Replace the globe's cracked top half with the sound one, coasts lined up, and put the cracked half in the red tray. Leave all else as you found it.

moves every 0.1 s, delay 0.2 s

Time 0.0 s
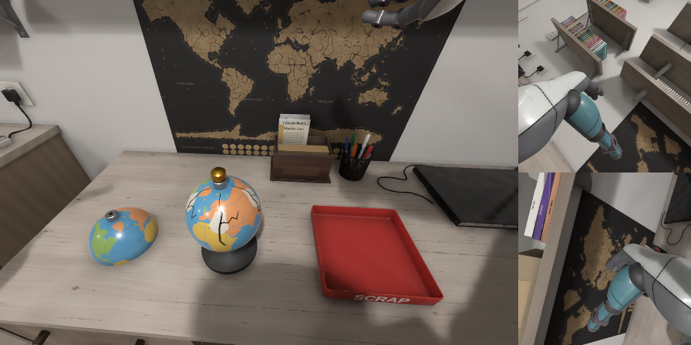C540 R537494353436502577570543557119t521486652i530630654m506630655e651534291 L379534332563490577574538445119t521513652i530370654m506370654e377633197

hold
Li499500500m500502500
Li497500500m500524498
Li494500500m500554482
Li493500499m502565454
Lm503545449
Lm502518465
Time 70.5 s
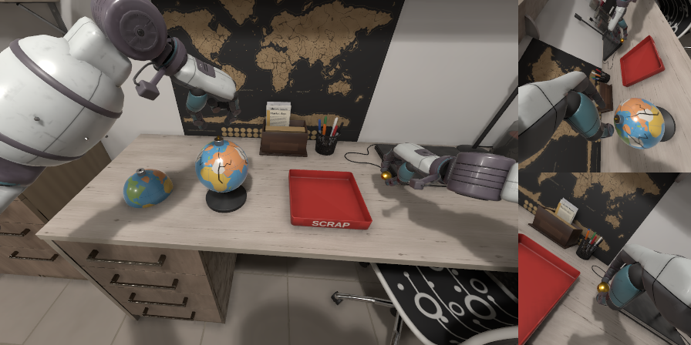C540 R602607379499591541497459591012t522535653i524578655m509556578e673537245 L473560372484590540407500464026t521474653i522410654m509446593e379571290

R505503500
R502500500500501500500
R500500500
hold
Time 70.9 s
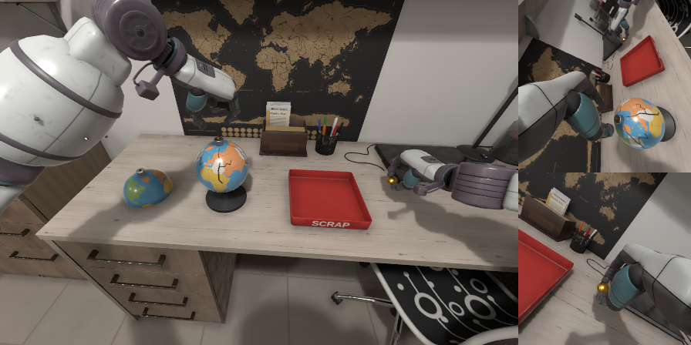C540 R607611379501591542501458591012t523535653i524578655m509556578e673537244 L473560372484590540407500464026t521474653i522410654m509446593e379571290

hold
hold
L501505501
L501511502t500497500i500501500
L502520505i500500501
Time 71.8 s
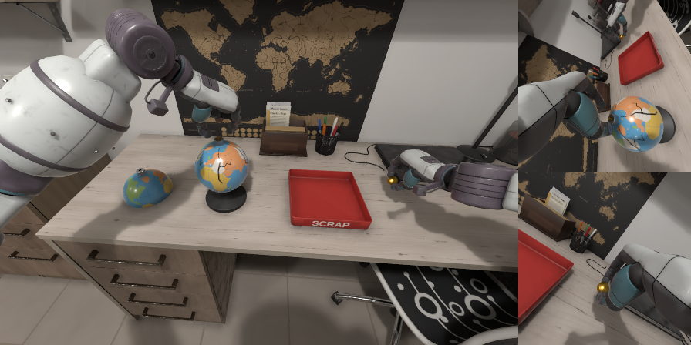C540 R607611379501591542501458591012t523535653i524578655m509556578e673537244 L473569374484590540407500463020t522469653i523412655m509446592e379574288

L499510504
L500505503
hold
Rt501510498
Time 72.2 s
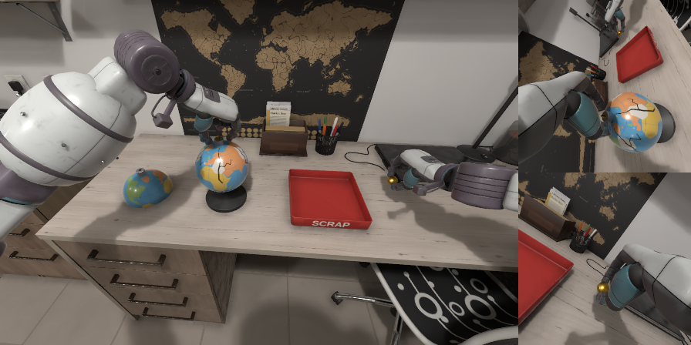C540 R607611379501591542501458591012t523535653i524578655m509556578e673537244 L473575376484590540407500464021t521471653i523413655m509446593e379577287

Lt500498500i500502500
Lt500494500i500505500
Li500505500
Lt500495500i500505500
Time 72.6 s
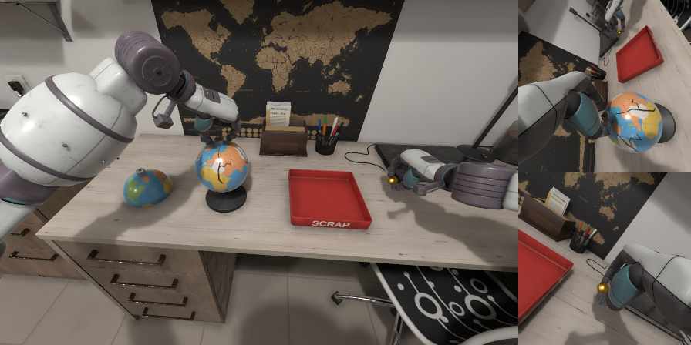C540 R607611379501591542501458591012t523535653i524578655m509556578e673537244 L473575377484590540407500464019t521470653i523414655m509446593e379577287

Lt500496500i501505500
Lt500501500i501505500
Lt500501500i501505500
Li500505500
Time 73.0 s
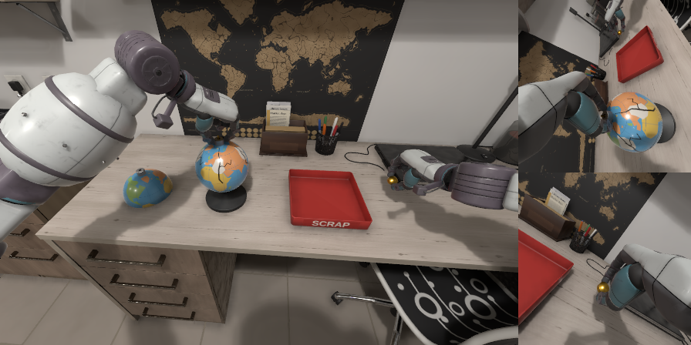C540 R607611379501591542501458591012t522535653i524578655m509556578e673537244 L473575377484590540407500464011t521464654i523420655m509446593e379577287

Lt500495499i500503499m500500499
Lt501489497i501508497m500500497
Lt501483495i502514495m500501496
Lt501483495i502515495m500500496
L500500499m500500496
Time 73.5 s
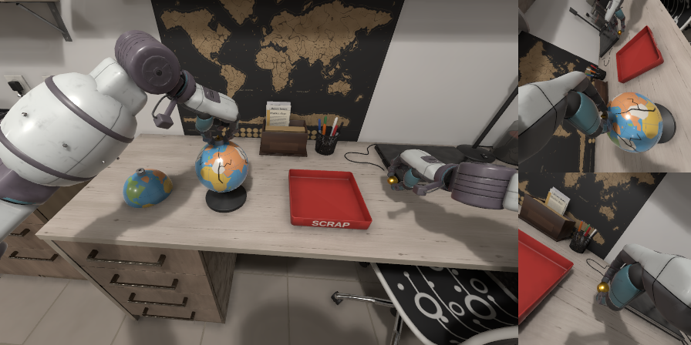C540 R607611379501591542501458591012t522535653i524578655m509556578e673537244 L473575377484590540407500464009t521464653i524424655m509446592e379577287

Lm500500496
Lm500500496
Lt502485496m500500496
hold
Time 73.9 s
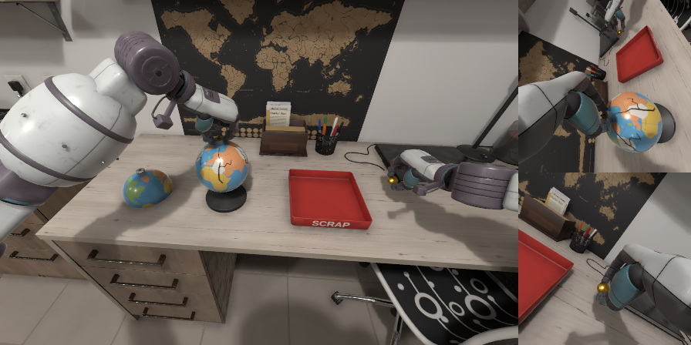C540 R607611379501591542501458591012t522535653i524578655m509556578e673537244 L473575377484590540407500464007t521463653i524424654m509446587e379578287

L500499500m500500496
L500494500
L500487500
L500476500m500499498
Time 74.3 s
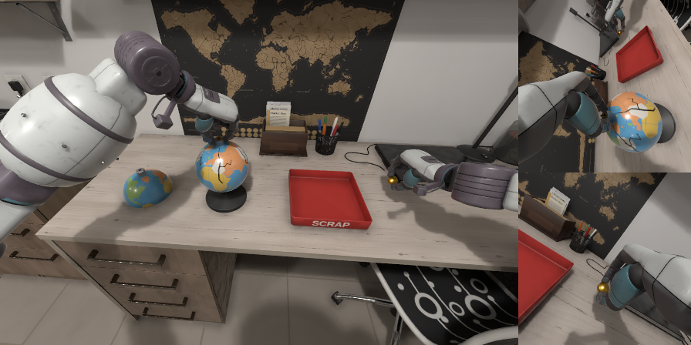C540 R607611379501591542501458591012t522535653i524578655m509556578e673537244 L473575376484590540407500464007t521463653i524424654m509446582e379578287

L500466499
Rt500510498i501491497 L500461499
L501461499
L500462500
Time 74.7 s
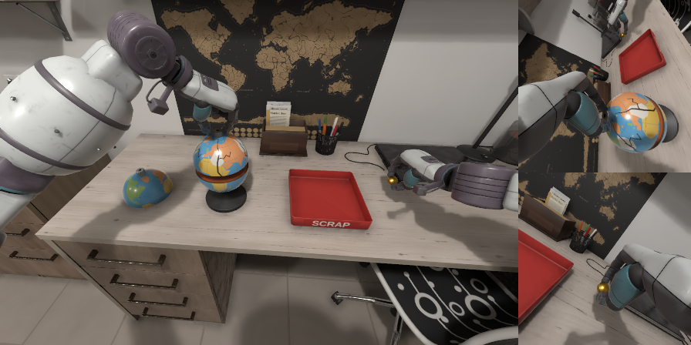C540 R607611379501591542501458591012t522535653i524578655m509556578e673537244 L473566377484590540407500464008t522463653i524424654m509445579e380573289

L500462500
L501464499
L503466499500501500500
L510472499500502500500
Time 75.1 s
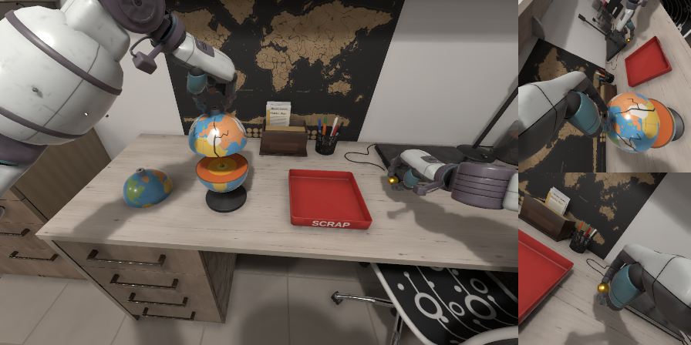C540 R607611379501591542501458591012t521535653i524578654m509556578e673537244 L473550377484590540407500464008t522463653i524424654m509445579e382564294

L519479499500503500500
L533487498500504500500e519488514
L544494498500506500500e526490517
L552500498500508500500e531496518
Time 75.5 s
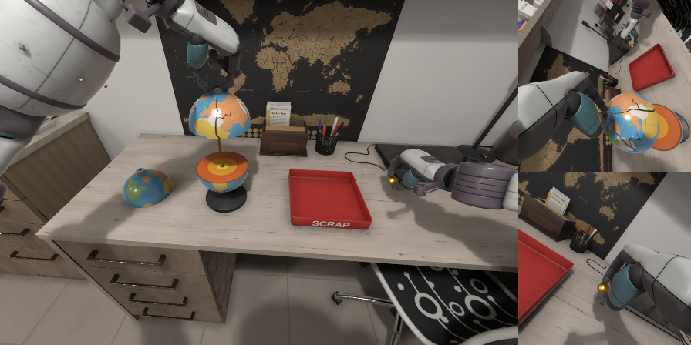C540 R607611379501591542501458591012t521535653i524578654m509556578e673537244 L477539376486590540406500466008t522463653i524424654m509445579e387556299

L554507498500508500500e533501517
L554511498501508500500e532504515
L552516498501508500500
L550521498500508500500
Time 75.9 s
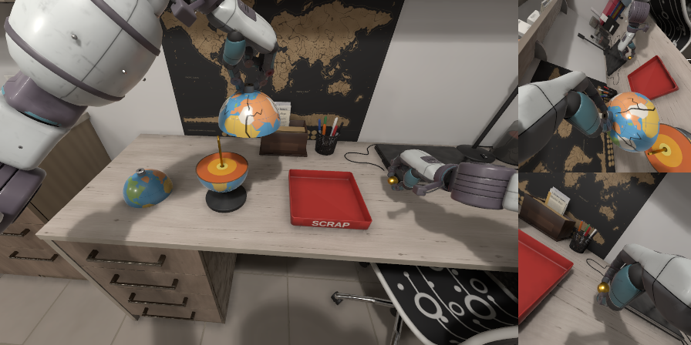C540 R607611379501591542501458591012t521535653i524578654m509556578e673537244 L497539376489591541403500476008t522463653i524424654m509445579e399554306

L548526498500507500500
L545532498500507499500
L541536498500507499500
Rt503510498 L537539498501506499500
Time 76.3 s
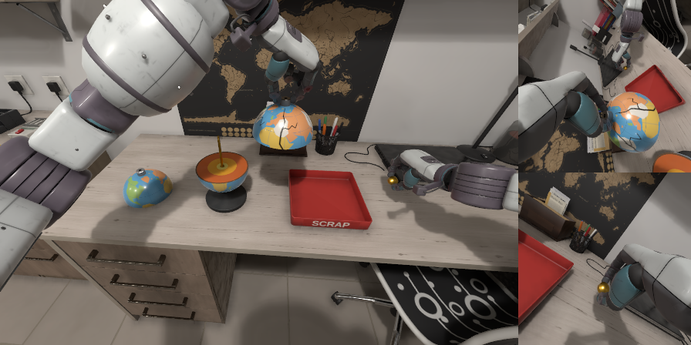C540 R607611379501591542501458591012t521535653i524578654m509556578e673537244 L519548375493591542401499486008t522463653i524424654m509445579e412558311

L534542498501505500500
L531545498500505500500
L528547499500505500500e513525496
L525547499500505499500e511524495
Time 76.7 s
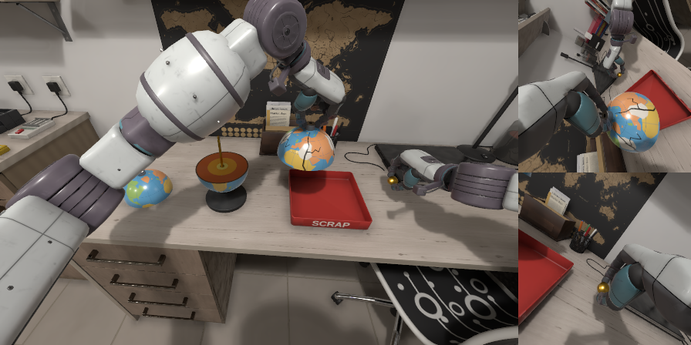C540 R607611379501591542501458591012t522535653i524578654m509556578e673537244 L535564375497590543400499495008t522463653i524424654m509445579e422568312

L523543499501504499500
L520536498500503500500
L516528498500503500500
L510519499
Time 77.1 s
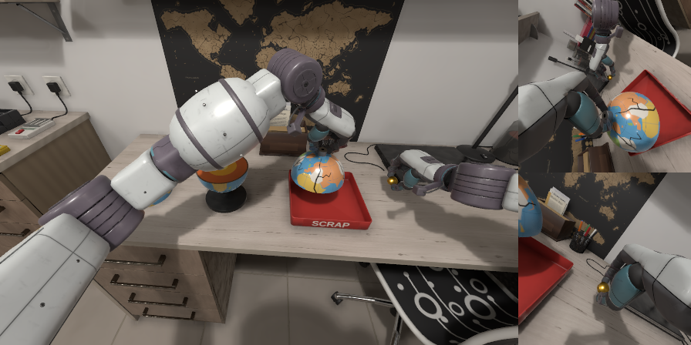C540 R607611379501591542501458591012t522535653i524578654m509556578e673537244 L547584374501590543400500502008t522463653i524424654m509445579e428578310

L506511499
hold
L501500499
hold
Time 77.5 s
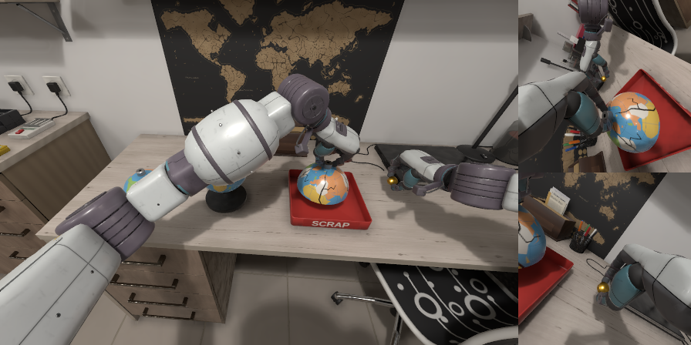C540 R607612379501591542501458591012t522535653i524578654m509556578e673537244 L552594374502590543400500504008t522463653i524424654m509445579e431583309

Lt500485496
L500499500
L500499500500501500500
hold
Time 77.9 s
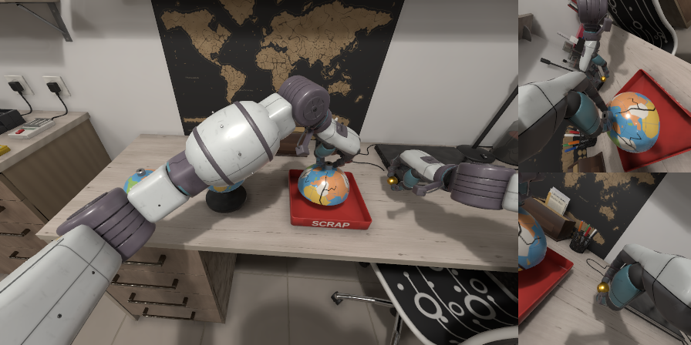C540 R607612379501591542501458591012t522535653i524578654m509556578e673537244 L552594374502590543400500504008t522463653i524424654m509445579e431583309

hold
L500504499
L501511499
L501521498
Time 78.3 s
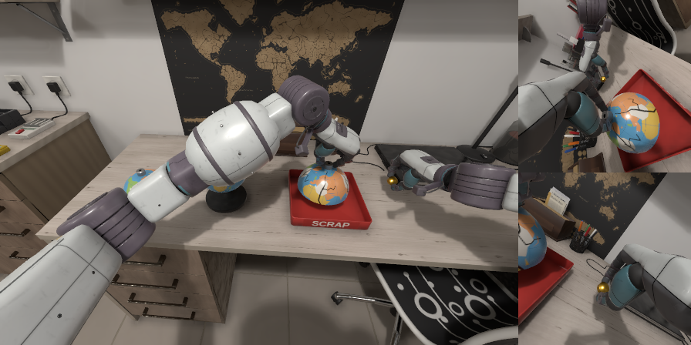C540 R607612379501591542501458591012t522535653i524578654m509556578e673537244 L552594374502590543400500505008t521463653i524424654m509445579e431583309

L502525498
L501523498
L501517499
L500512499
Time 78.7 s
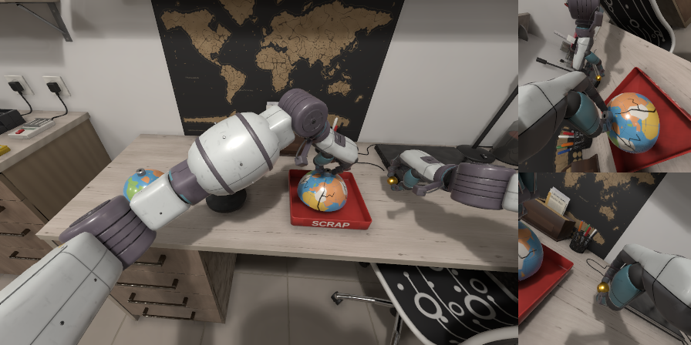C540 R607612379501591542501458591012t522535653i524578654m509556578e673537244 L553602374502591542400500505008t521463653i524424654m509445579e431587307

Rt501511497i501492498 L500508500
hold
L500501500
hold
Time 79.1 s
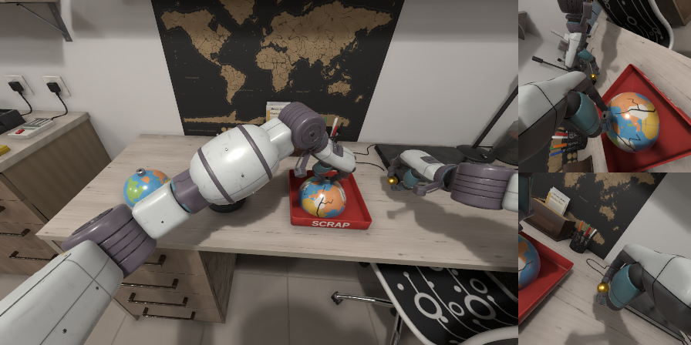C540 R607611379501591542501458591012t522535653i524578654m509556578e673537244 L553608373502590543400500505008t521463653i524424654m509445579e431591306

hold
L500499500
hold
hold
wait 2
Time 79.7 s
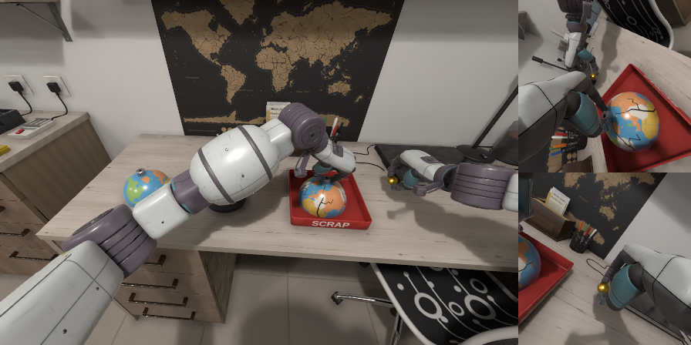C540 R607611379501591542501458591011t522535653i524578655m509556578e673537244 L553608373502590543400500505008t521463653i524424654m509445579e431591306

hold
Lt502484496
hold
L500500500t502489497i502511497
Lt500497499i500503499
Lt500501500i500499500
hold
Lt500501500
Li500499500
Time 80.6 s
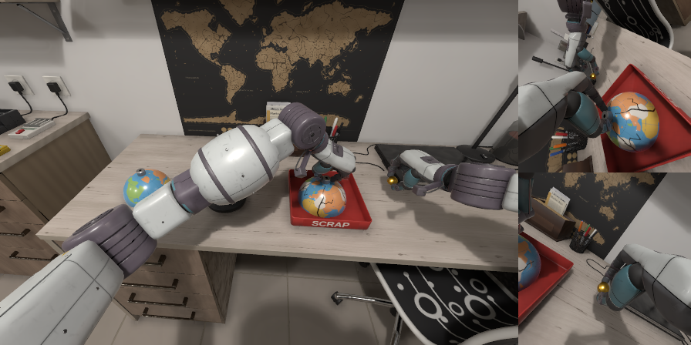C540 R607611379501591542501458591011t522535653i524578655m509556578e673537244 L553608374502590543400500505010t521464653i523422655m509445579e431591306

Lt500503500i500497500
Lt500506500i499492500m500502504
Lm500500507
Lt500502500i499496500m500500507
Lt501500500m500500508
Lm500500503
